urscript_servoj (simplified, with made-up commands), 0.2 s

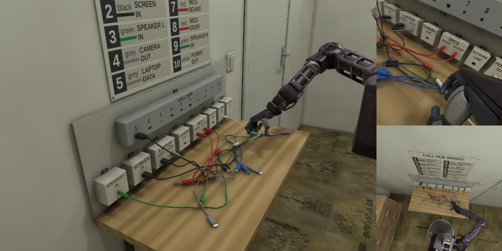R joints 107 27 -121 117 -129 37 -82, 460 51 924, -13 31 -94, 92 38 0, 15, tips 14 19 90, 14 57 91, 6 37 63, -8 34 55, -18 33 50. Torso joints 624. Base. Camera -112 920 1422, 68 -61 -40, -68 -73 -5
servoj([1.8618, 0.4756, -2.1057, 2.0426, -2.2587, 0.6417, -1.4250])
rq_move(208)
set_thumb([0.014, 0.019, 0.090])
set_index([0.014, 0.057, 0.091])
set_middle([0.006, 0.037, 0.063])
set_ring([-0.008, 0.034, 0.055])
set_little([-0.018, 0.033, 0.050])
set_torso([0.624])
set_base([0.000, 0.000, 0.0000])

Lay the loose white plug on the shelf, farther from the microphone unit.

servoj([1.8078, 0.4081, -2.0516, 1.9485, -2.2728, 0.8021, -1.2698])
rq_move(213)
set_thumb([0.014, 0.021, 0.091])
set_middle([0.005, 0.037, 0.063])
set_ring([-0.008, 0.034, 0.056])
set_little([-0.018, 0.033, 0.051])
